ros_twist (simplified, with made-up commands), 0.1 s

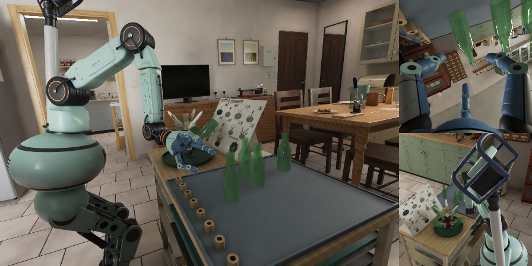R 234 -544 133, 16 -97 -21, 66 -5 75, 85, tips 0 -50 147, 44 26 147, -43 25 147. Base. Camera -122 -1000 344, 59 77 -23, 78 -62 -6

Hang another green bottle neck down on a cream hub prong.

twist: {linear: {x: 0.015, y: -0.050, z: -0.054}, angular: {x: 0.02, y: 0.06, z: 0.01}}
gripper: {position: 0.085}
thumb: {thumb_x: 0.000, thumb_y: 0.000, thumb_z: 0.000}
index: {index_x: 0.000, index_y: 0.000, index_z: 0.000}
middle: {middle_x: 0.000, middle_y: 0.000, middle_z: 0.000}
cmd_vel: {linear: {x: 0.000, y: 0.000}, angular: {z: 0.00}}
